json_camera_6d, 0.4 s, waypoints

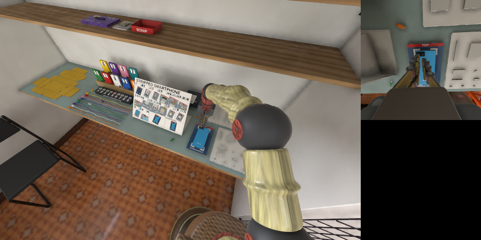R 151 22 896, -1 61 80, 92 31 -23, 6. Camera 1613, 0 -61 -79
{"arm": {"position": [0.151, 0.022, 0.896], "rotation": [0.385, -0.732, 0.563, 0.923, 0.312, -0.225], "gripper": 0.006}}

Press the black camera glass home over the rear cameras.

{"arm": {"position": [0.141, 0.030, 0.840], "rotation": [0.392, -0.730, 0.560, 0.920, 0.314, -0.235], "gripper": 0.063}}
